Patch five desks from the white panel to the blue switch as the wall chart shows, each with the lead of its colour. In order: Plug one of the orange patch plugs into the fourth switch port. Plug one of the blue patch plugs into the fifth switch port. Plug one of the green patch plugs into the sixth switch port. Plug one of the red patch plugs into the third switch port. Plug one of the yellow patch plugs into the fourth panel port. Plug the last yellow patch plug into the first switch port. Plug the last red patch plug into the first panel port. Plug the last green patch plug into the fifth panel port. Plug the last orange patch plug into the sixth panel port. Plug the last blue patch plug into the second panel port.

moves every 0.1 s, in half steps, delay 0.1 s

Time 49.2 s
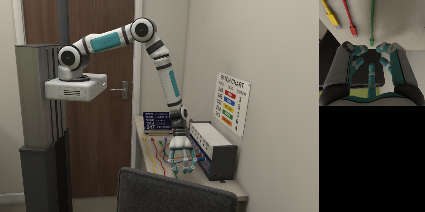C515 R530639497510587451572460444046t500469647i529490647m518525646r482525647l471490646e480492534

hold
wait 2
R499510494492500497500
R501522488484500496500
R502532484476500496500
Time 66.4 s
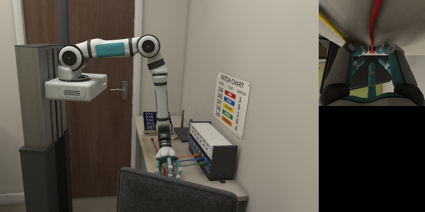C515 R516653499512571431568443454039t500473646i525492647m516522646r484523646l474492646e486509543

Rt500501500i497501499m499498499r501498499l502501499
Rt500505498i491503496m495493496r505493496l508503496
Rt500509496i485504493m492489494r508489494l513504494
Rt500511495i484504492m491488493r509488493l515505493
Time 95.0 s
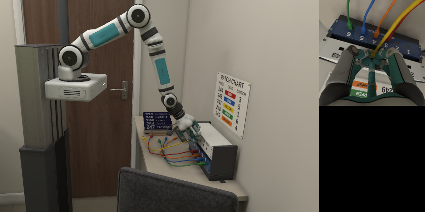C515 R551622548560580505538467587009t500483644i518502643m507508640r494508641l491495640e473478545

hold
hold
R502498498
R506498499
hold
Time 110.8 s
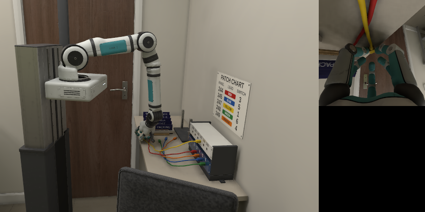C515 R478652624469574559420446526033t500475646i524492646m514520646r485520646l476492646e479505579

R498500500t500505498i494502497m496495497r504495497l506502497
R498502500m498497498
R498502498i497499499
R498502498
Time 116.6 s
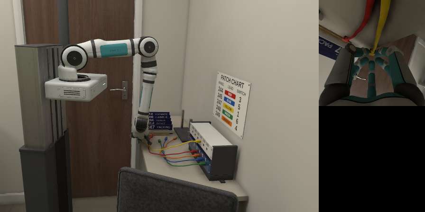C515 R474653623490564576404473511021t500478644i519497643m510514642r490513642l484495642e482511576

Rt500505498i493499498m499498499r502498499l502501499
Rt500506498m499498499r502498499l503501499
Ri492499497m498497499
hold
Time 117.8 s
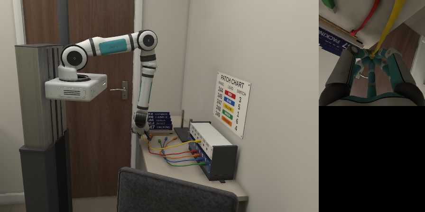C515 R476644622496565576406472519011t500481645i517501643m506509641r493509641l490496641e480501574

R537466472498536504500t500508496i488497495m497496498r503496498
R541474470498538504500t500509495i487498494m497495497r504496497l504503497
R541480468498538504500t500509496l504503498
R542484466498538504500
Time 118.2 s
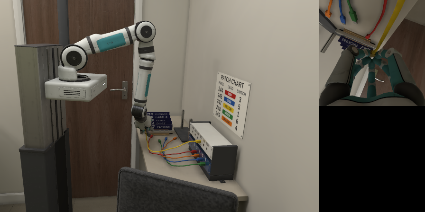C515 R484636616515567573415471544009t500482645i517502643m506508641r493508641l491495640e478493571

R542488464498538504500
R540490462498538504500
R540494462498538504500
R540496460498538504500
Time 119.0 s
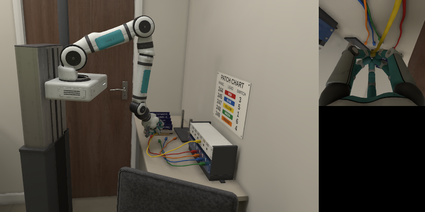C515 R503634600546571554453468582009t500482645i517502643m506508641r494508641l492496640e477488567

R540500460500538504500
R540502462500538504500
R540502462500538504500
R542502462500538504500
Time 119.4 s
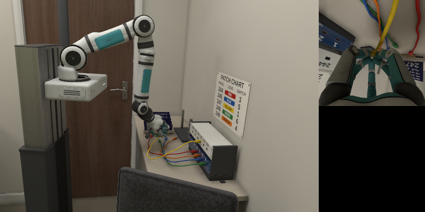C515 R513635591556573540479466592009t500482645i517502643m506508641r494508641l492496640e477487566

R542504464500538504500
R542504466502538504500
R545506468502538504500
R551508475502538504500
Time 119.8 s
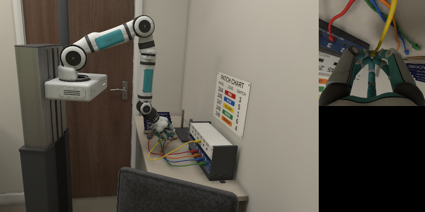C515 R522636583562574524506465594009t500482645i517502643m506508641r494508641l492496640e476487566

R554510483502534504500
R557512494502528504500
R554512499500520502500
R544508502500510500500
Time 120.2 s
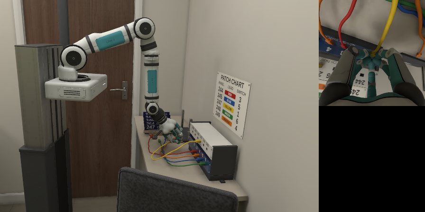C515 R534639580564576510529464589009t500482645i517502643m506508641r494508641l492496640e477490569

R528506503
R514500499
hold
R498498498
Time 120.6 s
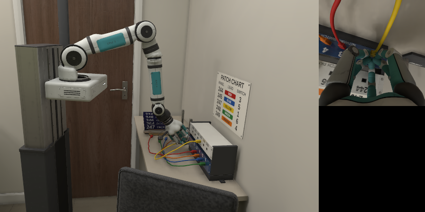C515 R541640580564576507533464587009t500482645i517502643m506508641r494508641l492496640e478493569

hold
hold
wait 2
R508506501496502500500
R516512504492502499500
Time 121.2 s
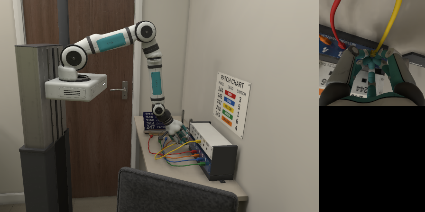C515 R542640580564576506533465587009t500482645i517502643m506508641r494508641l492496640e478493569

R514508503
R508500501
R506498499
R504498498
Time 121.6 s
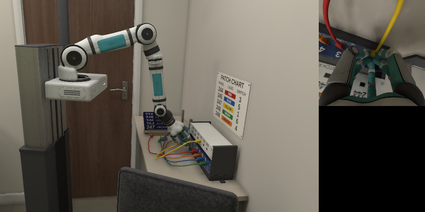C515 R544642581564576503534468588009t500482645i517502643m506508641r494508641l492496640e479496571

R504498500
R502498500i488496495
hold
hold
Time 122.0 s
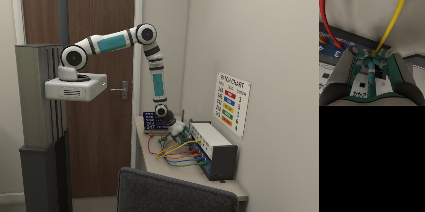C515 R546642581564576503534467588009t500482645i517502643m506508641r494508641l492496640e479496571

R500496498
R504496498
hold
hold
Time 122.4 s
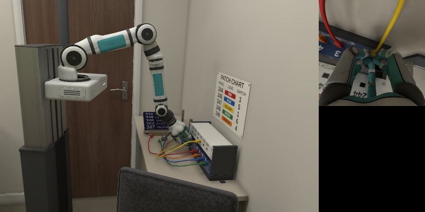C515 R546642581564576503534467588009t500482645i517502643m506508641r494508641l493496640e479496571

R502500498498498498500t500511494i483498492m495493495r505493495l506504496
R504500498499496494500t500520487i473501482m488484486r511484486l516508487
R506500499499496492500t500524483i468503476m485480480r515480480l521509481
R508500497499496490500t500525482i467503475m485479479r515480480l521510481
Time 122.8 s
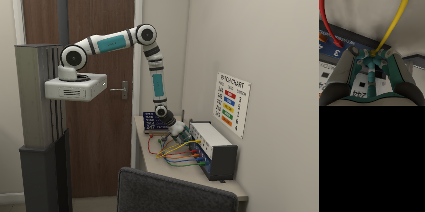C515 R546642581566575504531467589007t500483645i516503643m506508641r495507640l495496638e479497571

R510498497501496488500t500525483i468502476r515481481l514509488
R514496497501498488500t500523484i470500478m487477479r513487485l501506501
R514496497501500490500i472498480m488475478r510492490l493501510
R518496498
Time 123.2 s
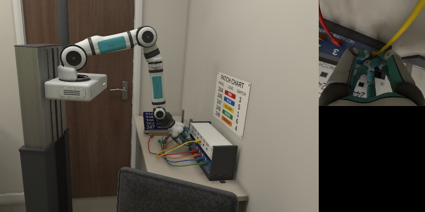C515 R547643582571571506527466590003t500485644i513506642m503510641r499497634l515502622e480499571

R520494498503502494500m489474477l493501507
R520494498
R522496498
R524496498500500496500i470500477m487477479
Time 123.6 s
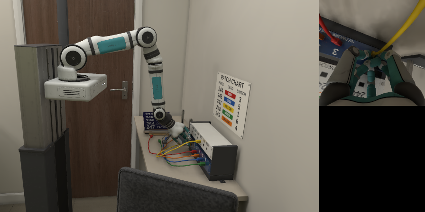C515 R548643582572569506527465590003t500485644i513505642m503509641r499497634l515502622e480500571

R522496498
hold
hold
R514494499t500512493i484501490m493487490r505496495l497501504
R512494497t500501500i499500500m500499500r500499500l499500500
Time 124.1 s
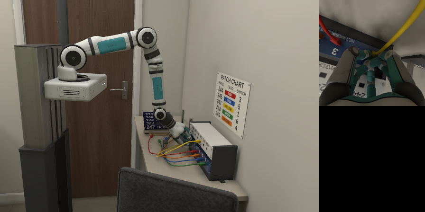C515 R549643582572569506526465590003t500485644i513506642m503510641r499497634l514502622e481500571

R510496497t500499500i501500500m501500500r500501500
R508496499i500499500m501501500r499501500
R506496499t500499499i499499499l498500501
R504496498t500499500i500498500m501502501r498503501l495499504
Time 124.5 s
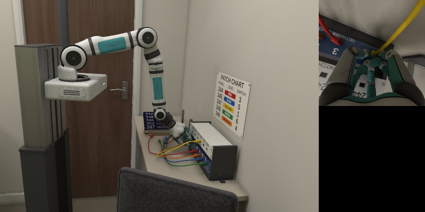C515 R549642582572569506526464590005t500482644i516506643m504510641r499497635l515501621e481500571

R502494498t500494500i505495500m505507502r493510504l487497509
R500492498t500487502i510493502m512514505r485523510l472493519
R498488498t500486502i514491503m515516505r480531511l467492521
R496482498t500492502i514490504m510510504r478534511l467492520
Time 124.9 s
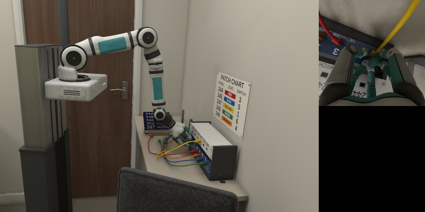C515 R548642581572569506526464590014t500477645i520503643m508516643r496502636l508499625e481500571

R496476500t500498501i509487503m505504502r479533509l476495512
R490468499i502493501r478531507l486497505
R470460499502498500500i498497500r477528506l493498502
R450458501502492502500r479523504l496499501
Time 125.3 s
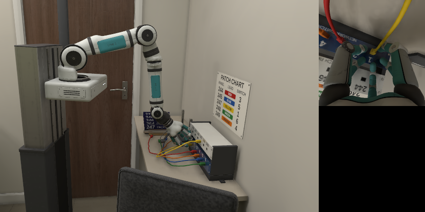C515 R544639581573568506526464590044t500469647i533490647m518525647r487525644l475491645e479497571

R433468509503480508500r486513503
R422480518507472511500r502494501
R425488529507468513500i499500500r512482499
R430494539507466513500r514481498
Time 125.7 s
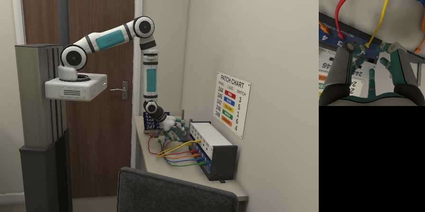C515 R532633583568571517516463591063t500469647i530491647m518525647r467545649l471490646e476487569

R435496548505464515500r510486498
R439494552505464515500
R442494557503466514500r503497499
R446494559501466514500
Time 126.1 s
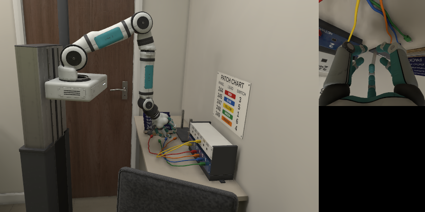C515 R518632593554576535497461592047t500469647i529490647m518525647r481526647l471490646e474483568

R448494561501464514500
R448494561501464514500
R450494561499466514500
R451494564497466514500
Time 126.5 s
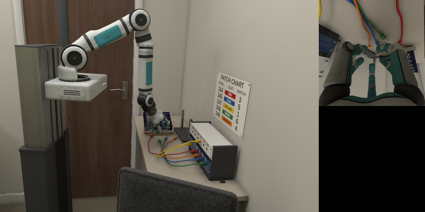C515 R506632607536581546478459589046t500469647i529490647m518525647r482525647l471490646e470480573

R451496564495466514500
R452502560495468512500
R461516552497472510500
R472528543497480508500
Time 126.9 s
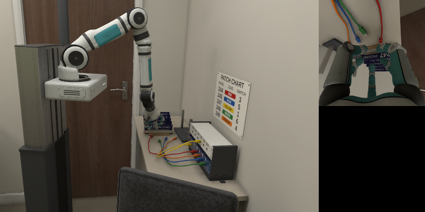C515 R495632620517585549461460583046t500469647i529490647m518525647r482525647l471490646e466478580

R483532526497488506500
R493526513
R498514502
R498504500
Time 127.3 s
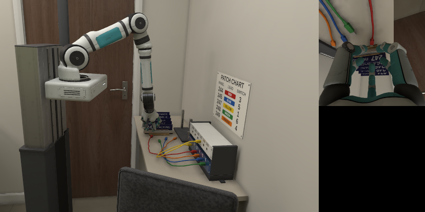C515 R491638627509587549454460580046t500469647i529490647m518525647r482525647l471490646e467484585

hold
hold
hold
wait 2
R500508504508500499500
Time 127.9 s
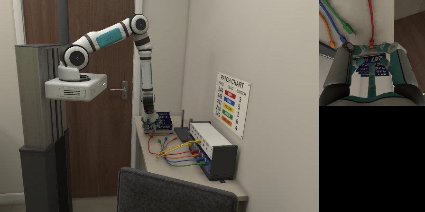C515 R491639627509587549455460579046t500469647i529490647m518525647r482525647l471490646e467485586

R499520510517500496500
R501530514523500494500
R502534518527500495500
R502538520527500495500
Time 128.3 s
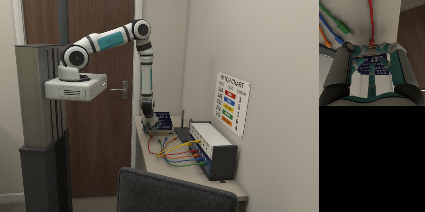C515 R492644630511580559453451574046t500469647i529490647m518525647r482525647l471490646e471491586

R500538520522500496500
R500532516514500497500
R501526512t500502500i498501500m499498500r501498500l501500500
R499514508t500505500i495502500m497496500r503496500l504501500
